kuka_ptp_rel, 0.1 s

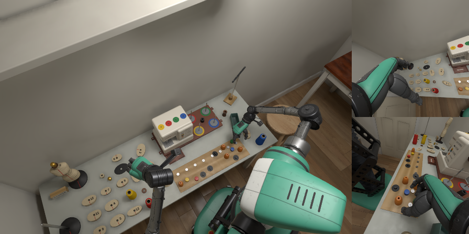R joints 37 94 -72 98 140 -58 -77, 270 -379 98, -36 21 -91, 51 86 -1, 42, tips 15 7 124, 15 86 126, 6 44 74, -10 40 66, -21 39 59. L joints 110 43 -50 94 75 -115 43, 463 206 617, 0 0 -100, -100 0 0, 96, tips 15 12 123, 21 -106 124, 4 -106 125, -13 -107 122, -28 -104 102. Torso joints 298. Base. Camera 195 312 1507, 32 -36 -88, -79 -62 -4

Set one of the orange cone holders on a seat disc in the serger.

R: PTP_REL {A1 -0.68, A2 -0.69, A3 -0.65, A4 -0.29, A5 0.13, A6 1.11, A7 -0.89}
R: GRIP(35.1)
R: SET_thumb({thumb_x 0.0, thumb_y 2.6, thumb_z 0.0})
R: SET_index({index_x 0.0, index_y -4.6, index_z 0.0})
